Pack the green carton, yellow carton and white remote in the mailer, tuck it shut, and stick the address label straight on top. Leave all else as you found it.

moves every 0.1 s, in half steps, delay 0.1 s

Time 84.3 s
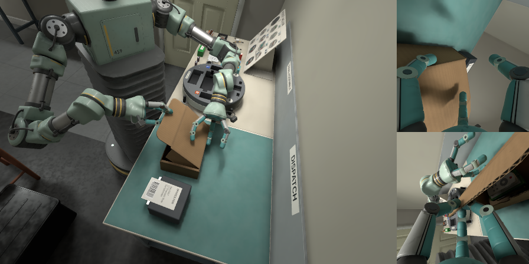C553 R487629364590534527463592509000t500487646i504502646m493501646e373645344 L526647348481554418575454452110t500563647i555469647m445469647e551624465

R504542502492500463500
R508544500492500465500
R512542501494500474500 L494498502502500500500i497496500
R516540499497502482500 Li495495500
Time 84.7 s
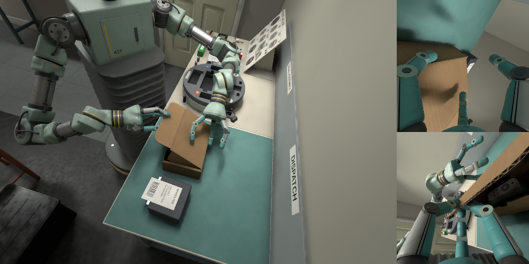C553 R486636364596513526486599503000t500486646i503501645m493501646e365656354 L526647348481555418573452451111t500563647i559474646m445469647e551624465

R522538499499502488500 L488500501502500502500i493493500
R524538499498500492500t500512494i487493491m514495491 Li491491501
R526534499498500496500t500504499i495498498m505498498 Li489489501
R526528499t500498501i500501500m499500500 Li488487501
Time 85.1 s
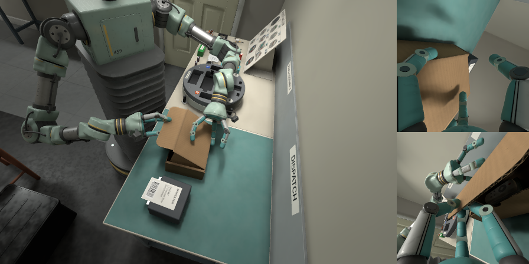C553 R487641363597503525496600501000t500487646i503500645m493501646e365662360 L526647348481555419571450450112t500563647i562478645m445469647e552623464

R522518499502500504500t500497501i501501500m498499500 L488500503500498504500i488487501
R520512499502500506500t500496500i502501499m496498499 L486498503i488487501
R516510501502500508500t500496500i502502499m496499499 Li488488501
R516510501503500512500t500487501i514509500m485505499 L488500501i488488501m501498500
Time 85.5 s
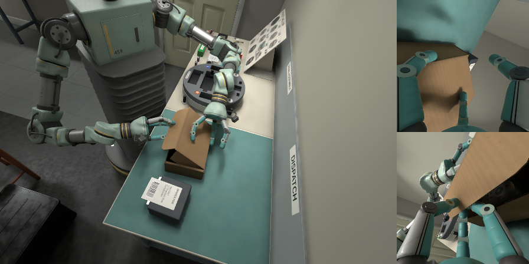C553 R491645362597504525496600501006t500483646i506502646m492506647e368664361 L527647348481555419570450450111t500563647i559473646m445470647e552623465

R514508503505504520500t500483501i517511501m480508499 Li487488500m501496500
R510506503506506530500t500483500m479509499 L490500499502498504500i487488500m502496500
R504504502506510536500t500489500m489506500 L492500502m502496500
R502504502506510538500t500494500m499502501 L490500501502500502500m502496500
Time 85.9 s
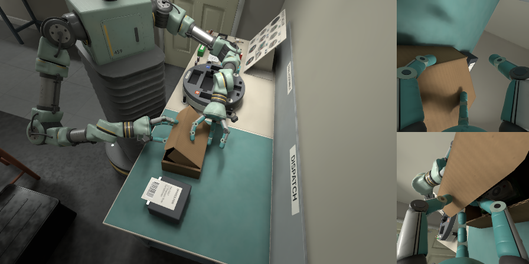C553 R493647362596513524486599503041t500466646i521512646m475513646e370661358 L526647348481555419571450450110t500563647i554467646m444470646e552623464

R498504504506512540500t500498501i502501500m504499501 L488502501504502498500
R496504504505512544500t500500501m505499501 L486502501504504496500i491494500m503495500
R492504504505512546500t500502501 L486502501504504494500
R490504503505510546500t500503501 L484502503504504492500i492495500m503494500
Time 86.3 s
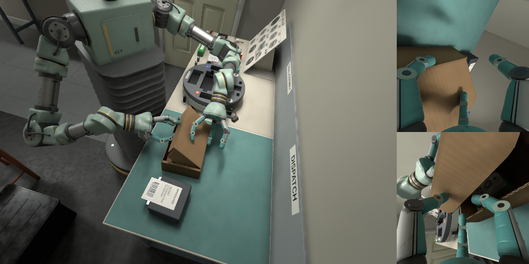C553 R492648363592534518464593508048t500461646i524514647m474514647e373656352 L526647348481556419569449449110t500563647i553465647m444470646e552622464

R490506503507506545500t500504501 L482502501507506490500i492496500
R490508503508504543500t500503501 L482504501507510486500i493496500
R490510501506502532500t500502501 L480504501509510482500i493496500
R488510503505500522500 L480506501509510480500i494497500
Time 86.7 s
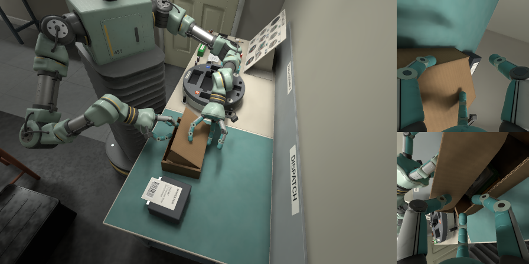C553 R490650363581556516442580514043t500468646i524514647m476514647e379647345 L525647348482559421563446445109t500563647i552466647m446468647e552620462

R488512503503500516500 L478506501509508478500
R488512503503500514500t500496501 L478508499511508479500i495498500
R490512503503500512500t500495501 L480510499513508479500
R492510502503500510500t500493502 L482512499513506479500i496499500
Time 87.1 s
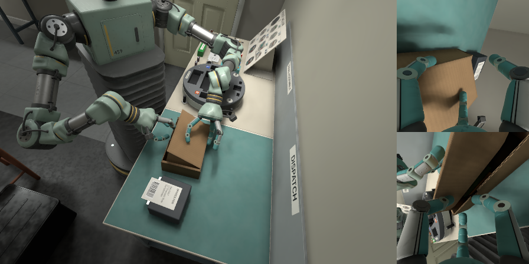C553 R487652364574565518433572516040t500473646i524514647m476514647e381643342 L522648348486565425553441439108t500563647i552466647m446470646e551616458

R496506502502500508500t500492502 L486510499509504484500m500493501
Rt500490502 Li497500500m500492501
Rt500489502
R502496500t500488502 L494508502i497501500m499491500
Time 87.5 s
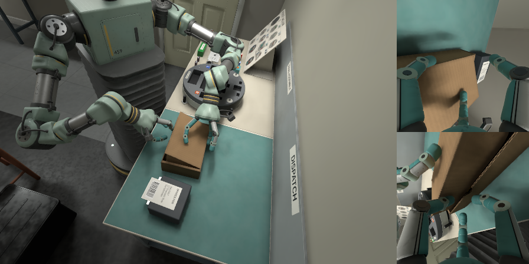C553 R486655364570569519429568517039t500473646i524514647m476514647e381642342 L521649347489570429545440434108t500563647i553466647m447471647e551612455

Li497501500m499490500
R500494500t500498502i496498500m504497500 Li498501500m498489500
R490488503t500508502m505497500 L492510502504500492500m498489499
R474480506t500509501i495497500m505497500 L490512499505500486500i498501500m497488499
R457474510t500503501i495497500m505497500 L488510499507500482500
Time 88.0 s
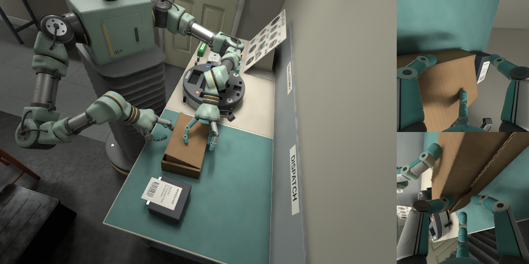C553 R485654364570569519429568517034t500475646i522513647m478512647e381642342 L521649347490570429545440434108t500563647i553468647m447470647e551612455

R451474511t500501499i499499499m502499499 L488508499507498482500i499500500
R463480510t500507497i492495496m508495496 L490506501507498484500i500501500m497492499
Rt500502500i498499500m501499500 L492508500507500484500i501500500m497493499
Rt500505498i493496497m507496497 L492510500507500484500i501500500m496493498
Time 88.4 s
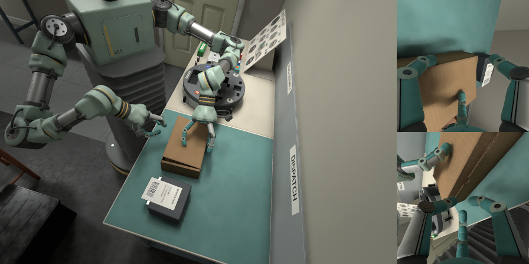C553 R478650365570569518429568517023t500480646i517510645m484509646e375639341 L520650347497573432540439432109t500563647i552468647m447466647e550610451

Rt500510495i486492492m515492492 L492512498509500484500i502500500m496494498
Rt500498501i502501501m498501501 L494510498509498484500
Ri506504504m493504504 L494510498511498485500m496495499
L492510498513498485500
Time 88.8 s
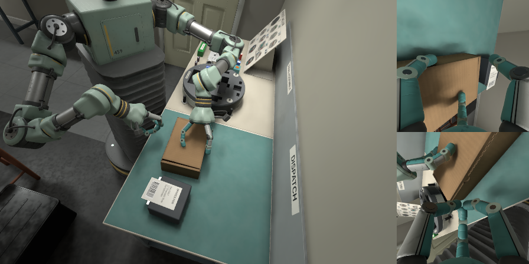C553 R478650366570569519429568517003t500488643i508504641m493504641e375639341 L519652346503576436535439429110t500563647i554469647m446465646e548607447

L494510498513500487500m497498500
L494508498511500491500
L498508500m498498500
hold
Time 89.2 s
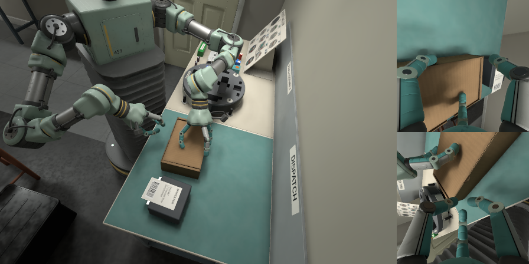C553 R478650366570569519429568517022t500481646i516509646m484509647e375639341 L519653346509580441531441425111t500563647i554469647m443467646e546603443

Lm501497501
Lm502498501
hold
Lm503498501
Lm504498501
R500498500
Lm505498502
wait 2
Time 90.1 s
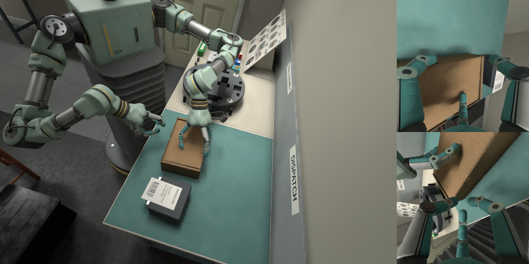C553 R478650366570569519429568517022t500481647i516510646m484509647e375639341 L518653346509581442531442424111t500563647i554469647m443468646e545603442

R495502482498500496500 L502486500t500493499i493504500m509504500e498484496
R490506461497502490500 L504468500500496498500t500489500i490506500m510505500
R482510435495504484500 L506456500500488504500t500490500i501499500m510505500
R477512421495504480500 L504460504499480516500t500494500m510506500
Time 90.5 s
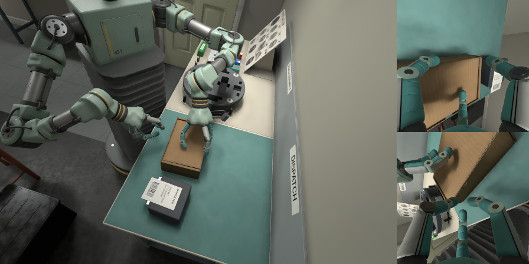C553 R477651361573566517431571517022t500481647i516510646m484509647e372640341 L519650345509581442531443424095t500555647i548473647m451471647e545601442

R471514404493504476500 L508472506499472524500t500497500i506496500m510506500
R472516394492504473500 L512484505498468528500t500496500m510506500
R472518386492506471500 L514492505498468530500t500494500m510506500
R472518386492506471500 L512494505498468530500t500489500m510506500
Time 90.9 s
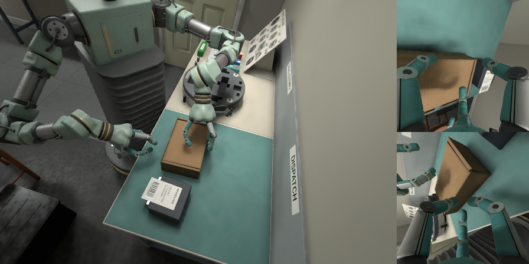C553 R472653343582555513443581515022t500481647i516510646m484509647e359642346 L520645346507582443552448432088t500549647i554469647m462478647e546599443

R470518386492506471500 L512492505498468530500t500489500m511507500
R472516388492506471500 L512494507500468528500t500488500m511507500
R476516394492506473500e511532517 L512494507500468528500t500488500m505503500
R483514407493504478500 L512494505498468530500t500488500m505503500
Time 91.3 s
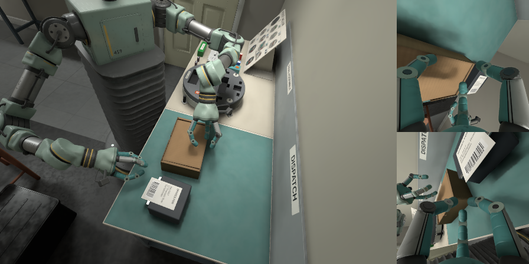C553 R467657321591540508459590513022t500481647i516510646m484509647e352645350 L522645346503583444573460445069t500535647i554469647m475485647e546603444

R498510432495502484500 L512496505498468530500t500494498i489506500m509505497
R509502454495502490500 L514494505498468530500t500497500i498501500m503502500
R511498479496502494500 L512494507498468530500t500498500i492504500
R506498494 L512494507498468530500i490506500
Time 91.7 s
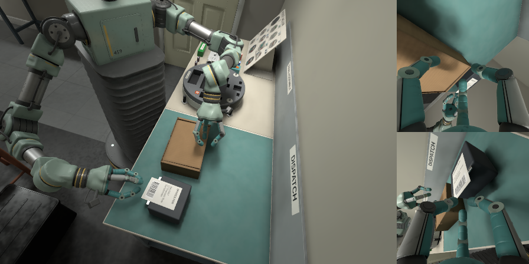C553 R467659308595531505469594510022t500481647i516510646m484509647e357649351 L525644346499583444589475462055t500527646i549472647m480489646e547606446

L510494507498468528500i490506500
L510494505500468528500i490506500
L512498505500468530500i490506500
L512496505498468530500i489506500
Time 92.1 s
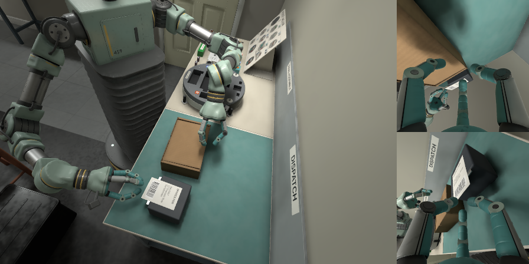C553 R467659308595530505470595510022t500481647i516510646m484509647e358650351 L526644347495582443598493482046t500525646i538478647m479488647e547609447

L512496507498468530500i489506499
L512496507498468528500i489507499
L512496507498468528500t500491497i490506496m510506495
L512496505498470528500t500500501i498501500m499499500
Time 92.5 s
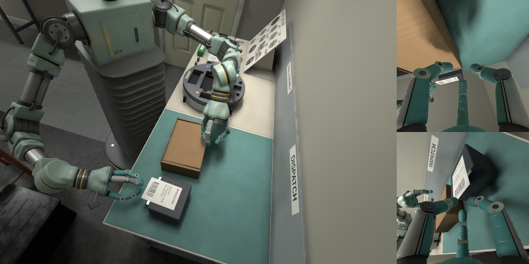C553 R467659308595530505469595510022t500481647i516510646m484509647e358650351 L528643347492581441599512502036t500525646i525486646m479488647e548613449

R500496502 L510494505499472526500t500502501i499501501
L508496504499476524500i500500502
hold
L504498504500494506500m499500500
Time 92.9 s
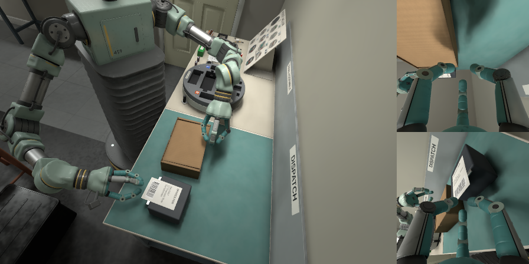C553 R467659308595530505469595510022t500481647i516510646m484509647e358650351 L530643348489579439594527519034t500525647i522487647m479488647e548616450

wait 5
R500496504 L500496504
hold
hold
hold
R512496501
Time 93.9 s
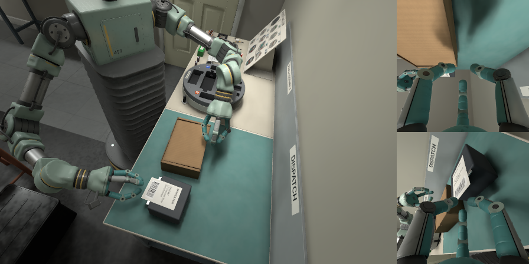C553 R467659308595530505469595510022t500481647i516510646m484509647e358650351 L530643348489579439594528520034t500525647i522487647m478488647e548617451

R524496495
R534496494
R532496494
R528498496
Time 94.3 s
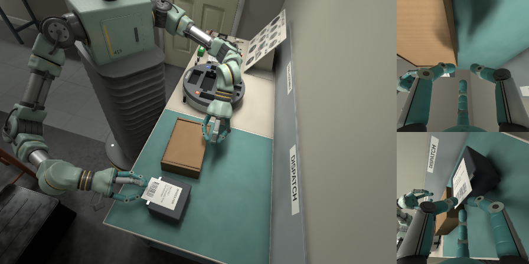C553 R471659307595530505469595510022t500481647i516510646m484509647e361650350 L530643348489579439594528520034t500525647i522487647m478488647e548617451

R520496495
R512496499
hold
hold
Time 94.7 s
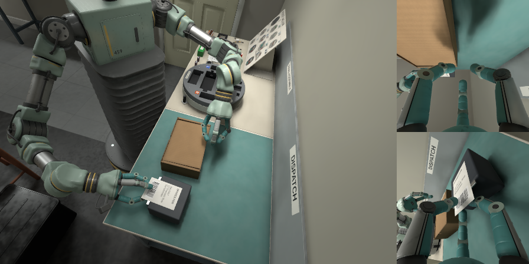C553 R475659305595530505469595510022t500481647i516510646m484509647e366650349 L530643348489579439594528520034t500525647i522487647m478488647e548617451

Rt500504500i497498500m504498500
Rt500505500i496497500
Rt500505500m505497500
Rt500505500i496497500m505497500
Rt500505500i496498500m505497500
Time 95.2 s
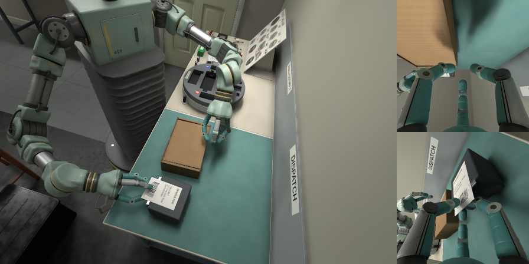C553 R475659305595530505469595510014t500485647i513507647m487508647e366650349 L530643348489579439594528520034t500525647i522487647m478488647e548617451

Rt500505500i496498500m505497500
Rt500505500i495498500m505497500
Rt500500499i495497500m506496499
Ri495497500
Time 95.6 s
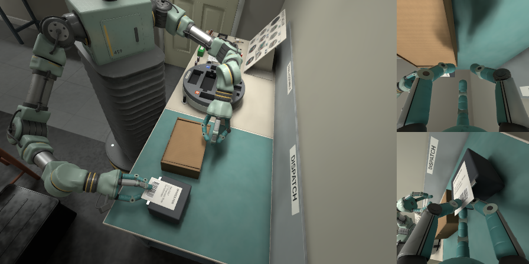C553 R475659305595530505469595510004t500490647i509505647m492506648e366650349 L530643348489579439594528520034t500525647i522487647m478488647e548617451

Rt500504498i497498498m505496497
Rt500510497i492496495m509494494
Rt500513495i488494491m514492490
Rt500513494i487493491m515491490
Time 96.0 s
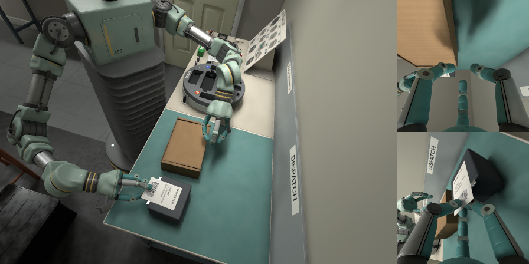C553 R475659305595530505469595510000t500490647i506503647m494504648e366650349 L530643348489579439594528520034t500525647i522487647m478488647e548617451

R500498502
Rm514491490
hold
hold
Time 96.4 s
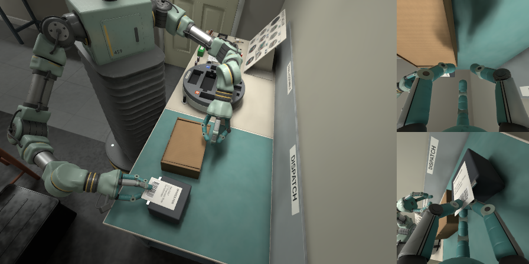C553 R475658305595530505470595510000t500492647i506503646m494504647e366650349 L530643348489579439594528520034t500525647i522487647m478488647e548617451

R498486502
R496474504
R496456506
R493440510500498500500
R499420522500496500500
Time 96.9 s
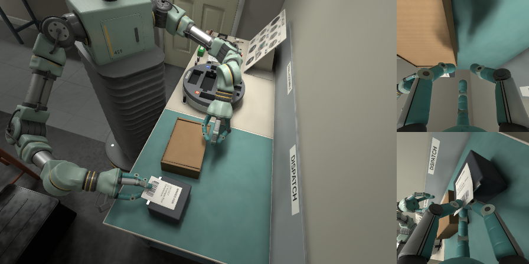C553 R475655306595530505469595510000t500492647i506503646m495504647e365648348 L531643348489579439594529520034t500525647i522487647m478488647e548617451

R508412539500494500500
R526422564500494500500
R541442587500492500500
R556468605500492500500e530512500
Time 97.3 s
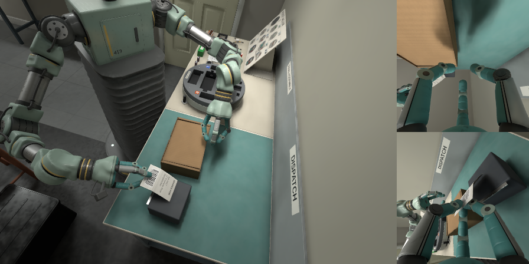C553 R476641311595530507469595510000t500492647i506503646m495504647e363642345 L530643348489579439594528520034t500525647i522487647m478488647e548617451

R561484616500494500500e540524504
R563498622500494500500
R561502622500494500500
R557506617500494500500
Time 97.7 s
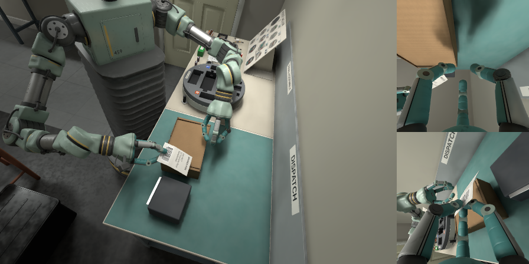C553 R487638331594531511468594508000t500492647i506503646m495504647e369645345 L530643348489579439594528520034t500525647i522487647m478488647e548617451

R552506609500494500500
R543506591
R532506570
R518504541
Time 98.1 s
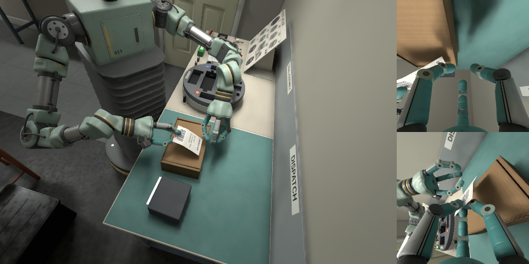C553 R497639351594531514468594507000t500492647i506503646m495504647e378651347 L530643348489579439594528520034t500525647i522487647m478488647e548617451

R505500518
hold
hold
hold
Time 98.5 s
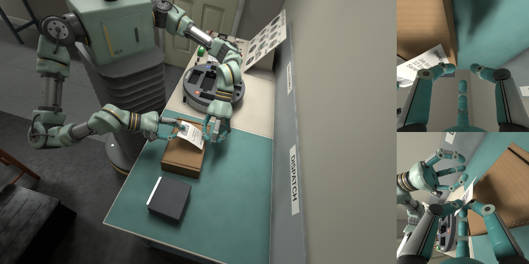C553 R499640356594531515468594507000t500492647i506503646m495504647e381653348 L530643348489579439594528520034t500525647i522487647m478488647e548617451

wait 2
R498502504 L490500505
R498506504 L480502507
R494516504 L467506508
R492522502502502500500 L461506508
